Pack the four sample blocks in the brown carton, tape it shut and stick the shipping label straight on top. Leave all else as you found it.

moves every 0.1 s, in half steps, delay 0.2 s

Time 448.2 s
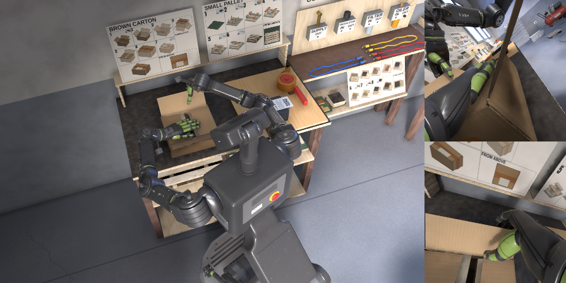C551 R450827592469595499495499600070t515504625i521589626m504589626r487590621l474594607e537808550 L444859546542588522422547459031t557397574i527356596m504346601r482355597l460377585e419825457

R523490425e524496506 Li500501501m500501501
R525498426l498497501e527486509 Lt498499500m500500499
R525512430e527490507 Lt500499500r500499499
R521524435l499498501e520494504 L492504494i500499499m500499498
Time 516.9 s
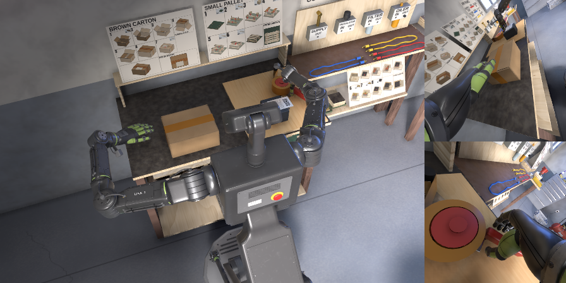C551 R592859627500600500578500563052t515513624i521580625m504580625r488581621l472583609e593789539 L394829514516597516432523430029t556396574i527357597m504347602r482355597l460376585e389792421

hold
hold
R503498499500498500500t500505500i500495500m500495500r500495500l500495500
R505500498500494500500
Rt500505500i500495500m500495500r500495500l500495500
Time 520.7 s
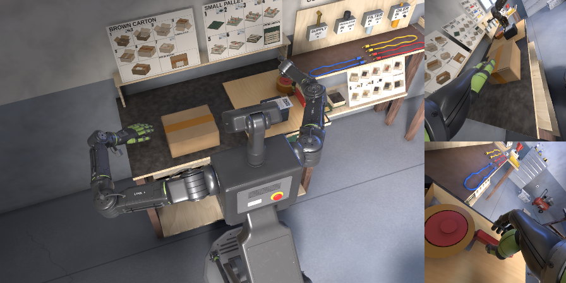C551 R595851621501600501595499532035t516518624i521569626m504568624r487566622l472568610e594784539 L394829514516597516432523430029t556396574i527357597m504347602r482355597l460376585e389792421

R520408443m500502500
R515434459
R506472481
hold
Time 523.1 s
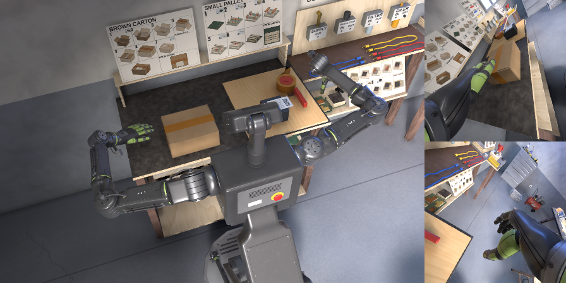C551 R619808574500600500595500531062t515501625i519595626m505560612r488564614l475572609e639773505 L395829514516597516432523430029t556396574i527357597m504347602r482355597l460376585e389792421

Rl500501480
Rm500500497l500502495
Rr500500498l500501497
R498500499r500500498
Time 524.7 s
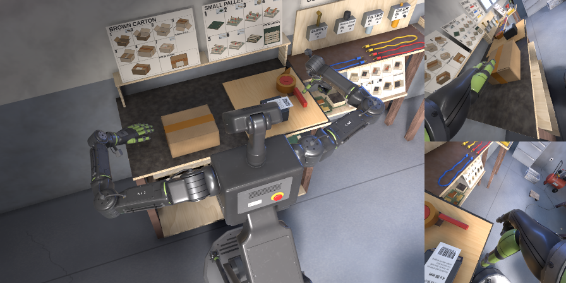C551 R601815579471595511594526523069t515488623i516601625m506543574r490540567l479539560e637775508 L395829514516597516432523430029t556396574i527357597m504347602r482355597l460376585e389792421

R430518501500522541500e493520510
R429516498496524544500e493524510 Le502506501
R428514495494526545500e492526509
R430512492490530548500e493526506
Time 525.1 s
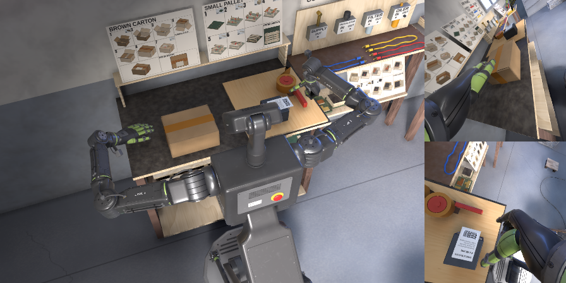C551 R585819580448583519585552510069t515488623i516601625m506543574r490540567l479539560e636779510 L395829514516597516432523430029t556396574i527357597m504347602r482355597l460376585e389793421

R429510489485534550500e497530501
R431504488481536550500e495534502
R436504486476538551500e496538498
R441502486471540553500e498538495
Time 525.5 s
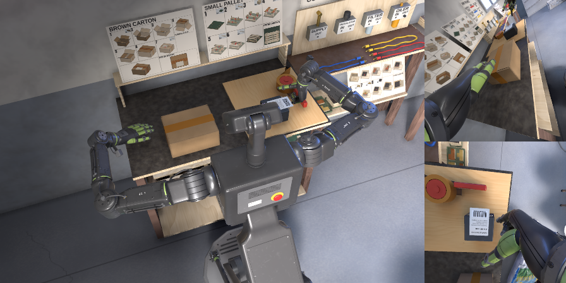C551 R568821579427562528561578486069t515488623i516601625m506543574r490540567l479539560e634785511 L395829514516597516432523430029t556396574i527357597m504347602r482355597l460376585e390793421

R445498485466542553500e499540491
R454496485463544552500e502540486
R462494486459546550500e500542485
R471492487453546549500e502542481
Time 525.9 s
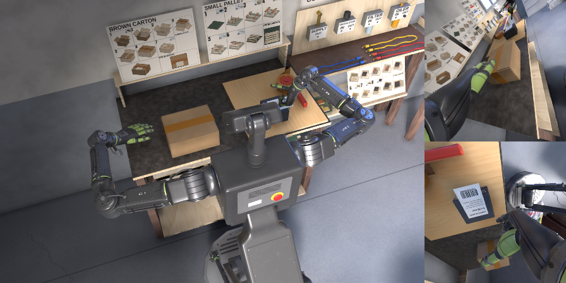C551 R555821577418539542518587454069t515488623i516601625m506543574r490540567l479539560e633793511 L395829514516597516432523430029t556396574i527357597m504347602r482355597l460376585e390793421

R481490490448544550500e503540477
R491488492447544549500e505540472
R501488494445544548500e504540469
R508488497443542547500e506536466
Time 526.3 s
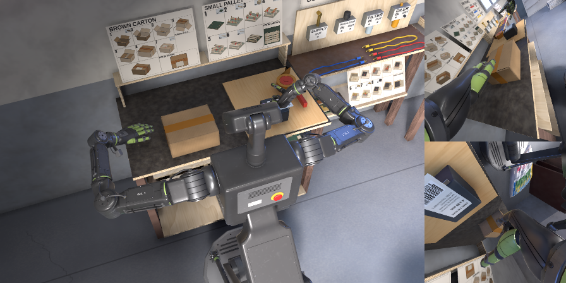C551 R549819576424528559469563429069t515488623i516601625m506543574r490540567l479539560e634802507 L395829514516597516432523430029t556396574i527357597m504347602r482355597l460376585e390793421

R518488499442542545500e508532462
R526488500442540545500e508530460
R534488502444538546500e510528456
R540488504444536544500e510524456
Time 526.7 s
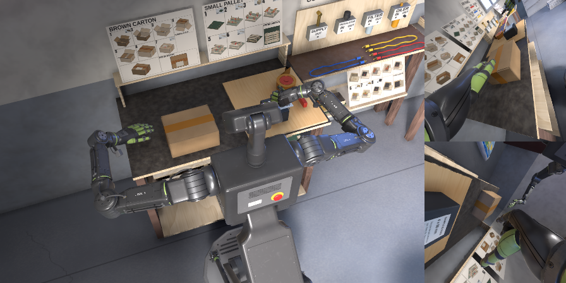C551 R552817576435531569431513429069t515488623i516601625m506543574r490540567l479539560e635810500 L395829514516597516432523430029t556396574i527357597m504347602r482355597l460376585e390793421

R546488504445534542500e510520456
R550488504447532543500
R553490503450530542500
R555490504453528539500
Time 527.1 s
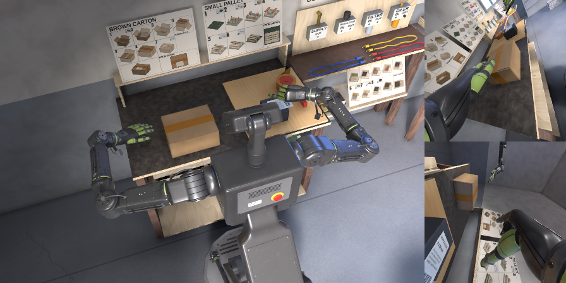C551 R561815577443541571419463456069t515488623i516601625m506543574r490540567l479539560e637815490 L395829514516597516432523430029t556396574i527357597m504347602r482355597l460376585e390793421

R558488503458526537500
R558488501461526536500
R556490500464524533500
R554490501470520531500
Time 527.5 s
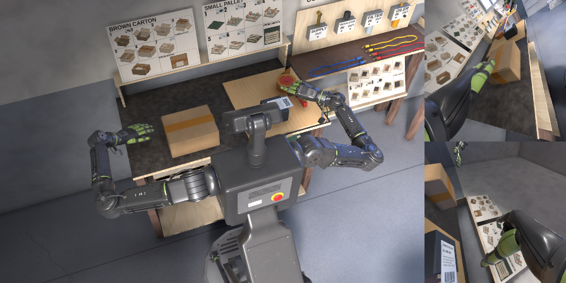C551 R573813577444548567429430491069t515488623i516601625m506543574r490540567l479539560e640816481 L395829514516597516432523430029t556396574i527357597m504347602r482355597l460376585e390793421

R552490500473518528500
R548492501476516527500
R542492498479514524500
R536492498483512519500
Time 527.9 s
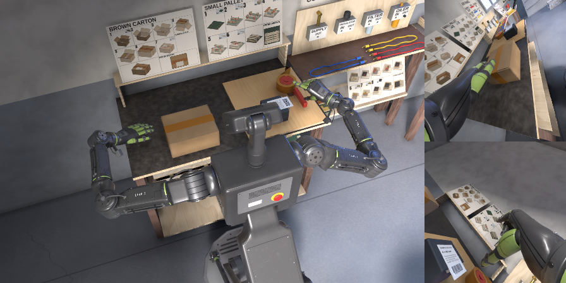C551 R584811577443550565447417518069t515488623i516601625m506543574r490540567l479539560e641816473 L395829514516597516432523430029t556396574i527357597m504347602r482355597l460376585e390793421

R529492497485512515500e509486480
R524492499488510512500e507486483
R520494500492506509500
R513496499495504507500
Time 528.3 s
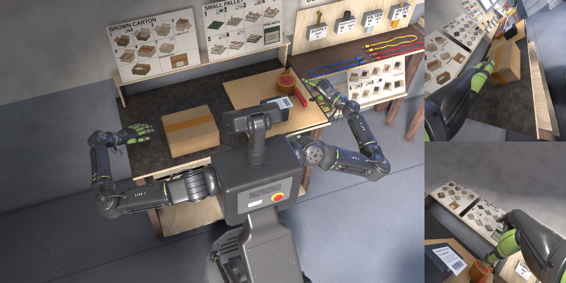C551 R592809576441550563462414533069t515488623i516601625m506543574r490540567l479539560e642815468 L395829514516597516432523430029t556396574i527357597m504347602r482355597l460376585e390793421

hold
hold
hold
hold
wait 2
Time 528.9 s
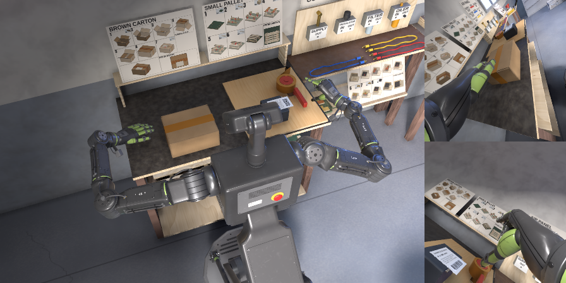C551 R594809576441550563466413537069t515488623i516601625m506543574r490540567l479539560e643814466 L395829514516597516432523430029t556396574i527357597m504347602r482355597l460376585e390793421

R499500502
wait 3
R496528500t500510501i499490500
R492556503t500511501i499489500
R491568507t500514501i500490500
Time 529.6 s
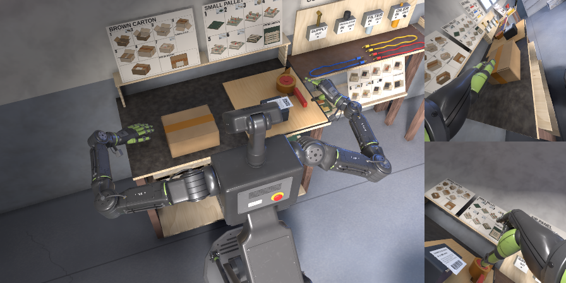C551 R594809577441550563466413537069t515488623i516601625m506543574r490540567l479539560e643814466 L395829514516597516432523430029t556396574i527357597m504347602r482355597l460376585e390793421

R492562508t500512500i500490499
R494538504t500513500i500489500
R497512501t500512500i500488500
Rt500511500i500488500
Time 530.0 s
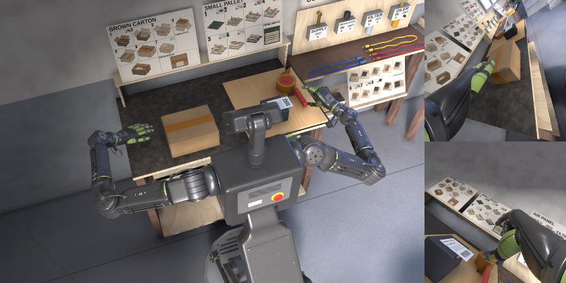C551 R592822578441550563466413536047t515504625i515588625m506543574r490540567l479539560e639821467 L395829514516597516432523430029t556396574i527357597m504347602r482355597l460376585e390793421

R501500498t500510500i500488500
Rt500509500i500495500
Rt500501500
Rt501509498i502487497m500500499r500500498l500500499
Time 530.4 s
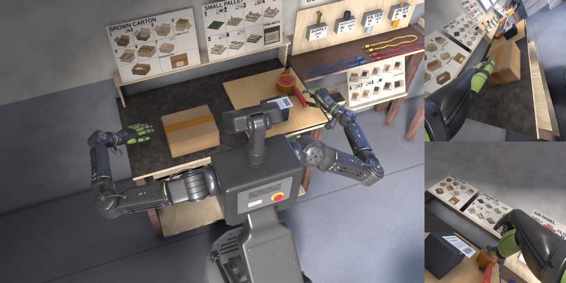C551 R592824578441550563466413536025t515518625i515572625m506543574r490540567l479539560e638822467 L395829514516597516432523430029t556396574i527357597m504347602r482355597l460376585e390793421

R503498499t500504500i500497500m500501500r500500499l500499500
Rt501511498i501491498m500500499r500500499l500500499
Rt502521494i503482494m500500497r500500497l500500498
Rt499498501i499504501m500500501r500500501l500500501
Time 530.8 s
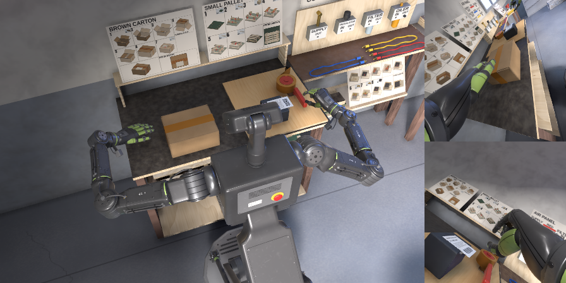C551 R592824578441550563466413536012t516526624i516563624m506543573r490540565l479539559e638822467 L395829514516597516432523430029t556396574i527357597m504347602r482355597l460376585e390793421

hold
R496518505r500500502
R489552511
R484576513
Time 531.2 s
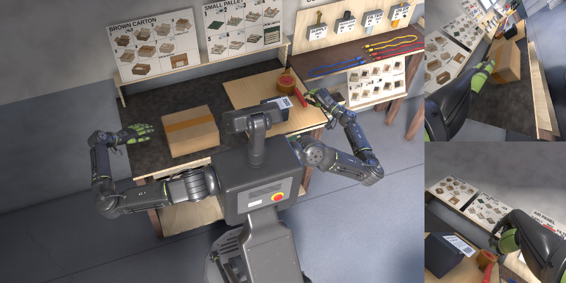C551 R592824578441550563466413536008t515530624i516563625m506544574r490540566l479539559e638822467 L395829514516597516432523430029t556396574i527357597m504347602r482355597l460376585e390793421

R481582514
R478572517
R474552521
R470532524
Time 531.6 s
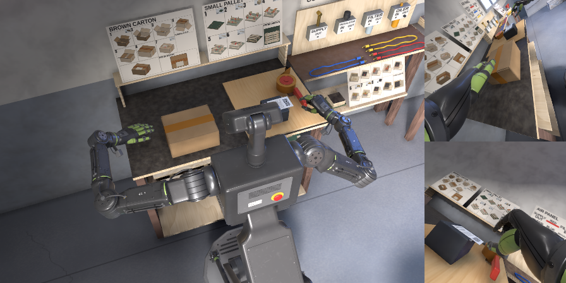C551 R589838580441550563466413536015t515526625i515567626m506544575r490540566l478539560e632830470 L395829514516597516432523430029t556396574i527357597m504347602r482355597l460376585e390793421

R470516524
R471506522
R474500521
R482498516
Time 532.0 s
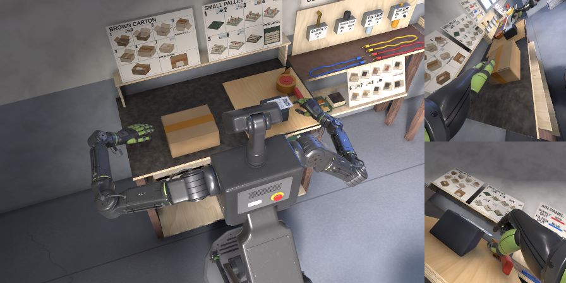C551 R583846585441550563466413536015t515526625i515567626m506544575r490540566l478539560e627835475 L395829514516597516432523430029t556396574i527357597m504347602r482355597l460376585e390793421

hold
R500498500
R501498498
hold
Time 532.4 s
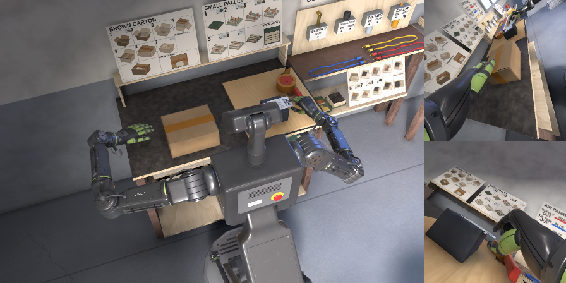C551 R579847589441550563466413536015t515526625i515567626m506544575r490540566l478539560e625836479 L395829514516597516432523430029t556396574i527357597m504347602r482355597l460376585e390793421

Rt500508500i500494500
hold
Rt500507500i500494500
Rt501506500i501494500
Rt500506500i501494500
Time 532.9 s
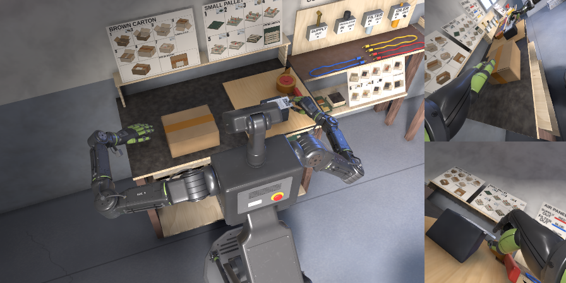C551 R579847589441550563466413536007t515531625i515563626m506544574r490540566l478539560e625836479 L395829514516597516432523430029t556396574i527357597m504347602r482355597l460376585e390793421

Rt500506500i501494500
Rt500506500i501494500
Rt500503499
Rt502518493i503482492m500500498r500500498l500500498
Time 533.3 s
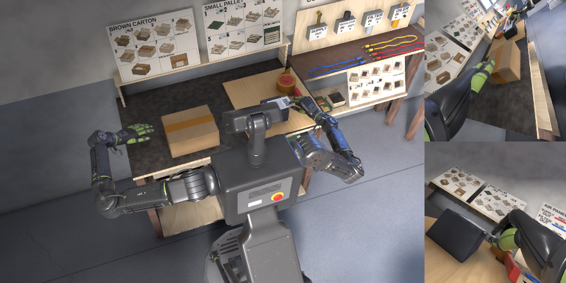C551 R579847589441550563466413536000t515538625i516556626m506544574r490540566l478539560e625836479 L395829514516597516432523430029t556396574i527357597m504347602r482355597l460376585e390793421

Rt504533482i506467480m500500497r500500497l501500497
Rt507543473i510459470m500500497r500500497
Rt506541474m500500497r500500497l501501497
Rt506539475m500500497r500500497
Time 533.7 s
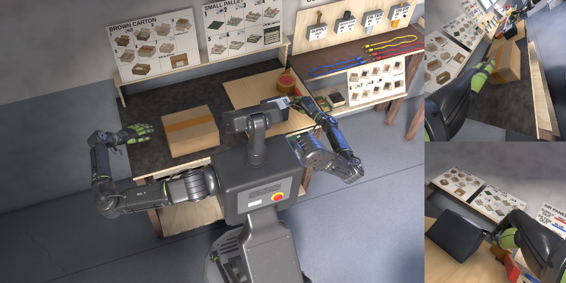C551 R579846589441550564466413536000t515542624i516554626m506544573r490540564l479539558e625836479 L395829514516597516432523430029t556396574i527357597m504347602r482355597l460376585e390793421

R502496496m500500497r500500497l500500498
R503484497t506537476m500500497r500500497l500500498
R503474497m500500497l500500498
R505468498t505536477m500500497r500501497l500501498
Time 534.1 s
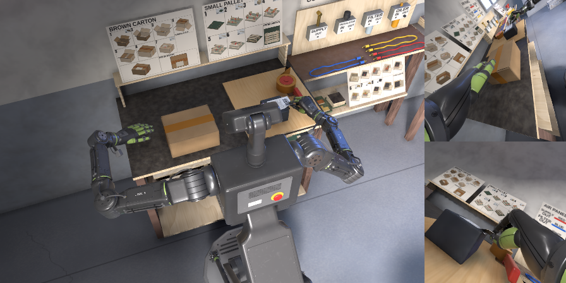C551 R578846589441550564466413536000t516545623i516554625m506544569r490540561l479540555e625836479 L395829514516597516432523430029t556396574i527357597m504347602r482355597l460376585e390793421

R507468499
R504468500i510458470m500500497l500501498
R503470499r500501499
R503468499
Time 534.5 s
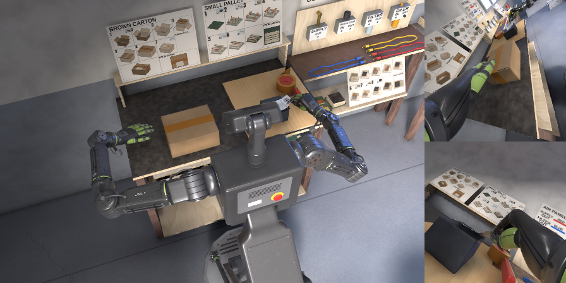C551 R579840589441550563466413536000t514546622i516554625m506544565r490541558l478541553e628833479 L395829514516597516432523430029t556396574i527357597m504347602r482355597l460376585e390793421

R504456500e514484502
R504440502m500501499r499501499l500501500
R504428502
R504422500
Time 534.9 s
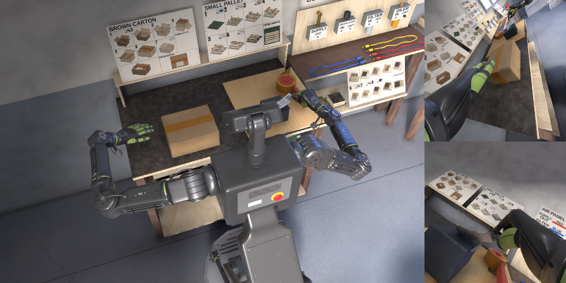C551 R580833589441550563466413537000t514547622i516554625m506544563r490542557l478541551e631829479 L395829514516597516432523430029t556396574i527357597m504347602r482355597l460376585e390793421

R504422500
R506420501
R504438500t508534478r500501499
R501470498
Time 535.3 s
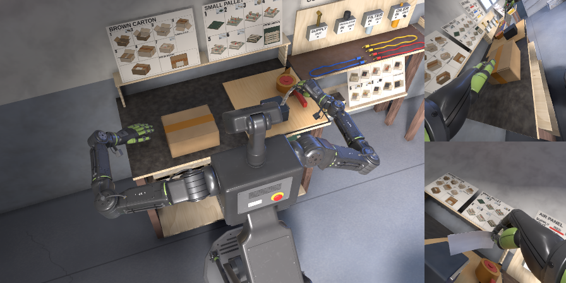C551 R581817589441550563466414537000t514547622i516554625m506545563r490542556l478542551e638819480 L395829514516597516432523430029t556396574i527357597m504347602r482355597l460376585e390793421

hold
hold
hold
Re493514501
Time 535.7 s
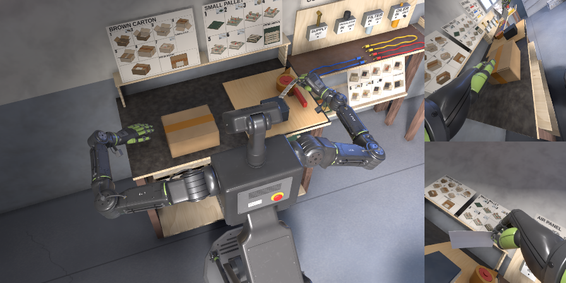C551 R581809589441550563466414537000t514547622i516554625m506545563r490543556l478542551e641814481 L395829514516597516432523430029t556396574i527357597m504347602r482355597l460376585e390793421

Re487524501
Re485528500
Re485526500
R476500490501500503500 L511500511500506500500
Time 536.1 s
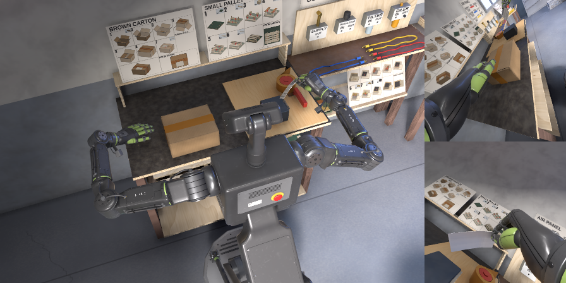C551 R581809590441550563466413537000t514547622i517554625m506545563r490543556l478542551e639817481 L395829514516597516432523430029t556396574i527357597m504347602r482355597l460376585e390793421

R436500477505500504500e484526496 L526502531500516500500
R409502470506500507500t509533479e482528497 L537506546500522500500
R401502467506500507500e482524501 L540506550502522501500
R402502465507500505500e482522506 L531504535502516501500
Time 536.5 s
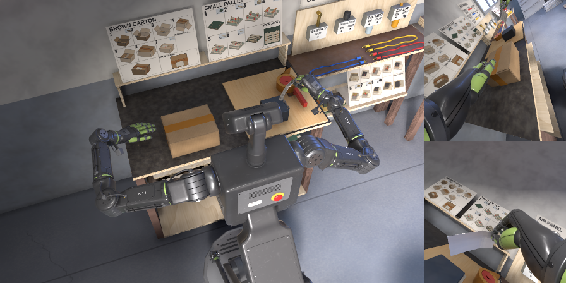C551 R575809587440548564467412535000t514547622i517554625m506545563r490543556l478542551e636822481 L397829517517597515429523434029t556396574i527357597m504347602r482355597l460376585e390796426

R405500464507502505500 L513500514499508502500
R405500464506502507500
R403502463508500508500
R402502465508500506500
